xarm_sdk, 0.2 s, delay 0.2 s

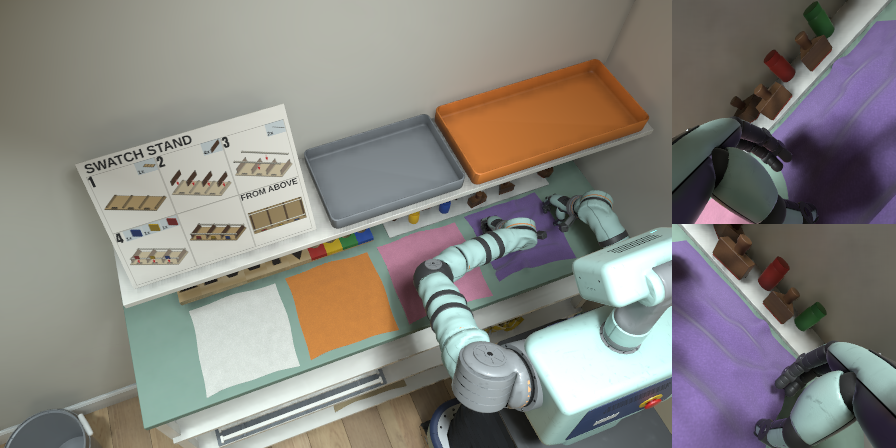R 489 -280 37, 0 0 -100, 100 1 0, 34, tips 13 18 104, 17 64 105, 3 66 105. L 488 -90 37, -1 0 -100, -100 -1 1, 44, tips 13 -12 105, 18 -67 105, 3 -68 105. Base. Camera -151 553 1449, 51 -15 -85, -34 -94 -4
right.set_servo_cartesian([489.1, -280.3, 36.6, -179.9, 0.2, 90.4])
right.set_gripper_position(362)
right.move_thumb(13.1, 18.3, 104.1)
right.move_index(17.4, 64.1, 105.2)
right.move_middle(3.4, 66.3, 104.9)
left.set_servo_cartesian([487.6, -89.6, 36.7, 179.5, -0.1, -89.5])
left.set_gripper_position(459)
left.move_thumb(12.8, -11.6, 104.5)
left.move_index(17.7, -67.5, 105.1)
left.move_middle(3.3, -68.0, 105.1)
base.move(0.0, 0.0, 0.0)

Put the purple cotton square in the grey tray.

right.set_servo_cartesian([476.2, -281.0, 33.8, -180.8, 0.2, 90.4])
right.set_gripper_position(482)
right.move_thumb(13.0, 10.0, 104.4)
right.move_index(17.3, 68.7, 105.3)
right.move_middle(3.4, 68.3, 105.0)
left.set_servo_cartesian([472.5, -89.8, 33.7, 180.2, -0.1, -89.5])
left.set_gripper_position(480)
left.move_thumb(12.7, -10.5, 104.7)
left.move_index(18.0, -67.9, 105.2)
left.move_middle(3.3, -68.4, 105.2)
base.move(0.2, 0.0, 0.0)
